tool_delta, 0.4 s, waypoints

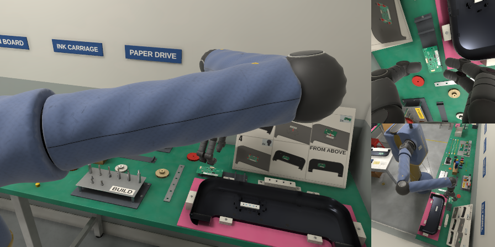R 122 583 888, 8 99 9, -52 12 -84, 48, tips 0 -36 159, 15 34 161, -15 35 161. Base. Camera 680, 1 45 89, 100 -2 0

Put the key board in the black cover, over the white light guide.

R481496542487496464501i500500500m500500501 B500500500
